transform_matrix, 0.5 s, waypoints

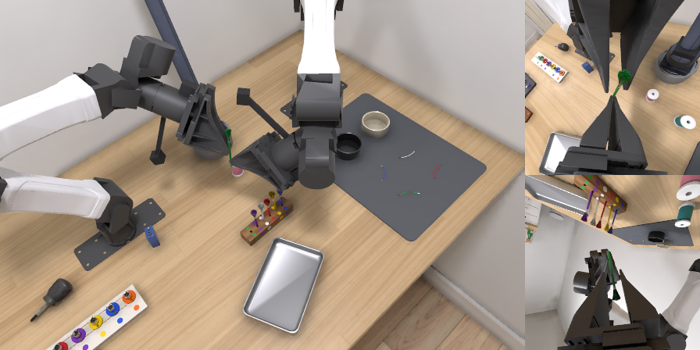R 169 -60 179, 73 54 -41, -68 62 -40, 24. L 192 -55 157, -50 -55 -66, -41 83 -37, 2. Camera 630 -301 761, -49 35 -80, 65 75 -8
right matrix: -0.040 -0.679 0.733 0.169 -0.573 0.616 0.540 -0.060 -0.819 -0.398 -0.413 0.179; gripper: 0.024
left matrix: -0.757 -0.415 -0.504 0.192 -0.087 0.830 -0.551 -0.055 0.647 -0.374 -0.665 0.157; gripper: 0.002

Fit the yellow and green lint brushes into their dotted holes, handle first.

right matrix: -0.036 -0.681 0.732 0.169 -0.577 0.612 0.541 -0.060 -0.816 -0.403 -0.415 0.179; gripper: 0.000
left matrix: -0.758 -0.414 -0.504 0.192 -0.087 0.830 -0.551 -0.054 0.646 -0.374 -0.666 0.157; gripper: 0.000
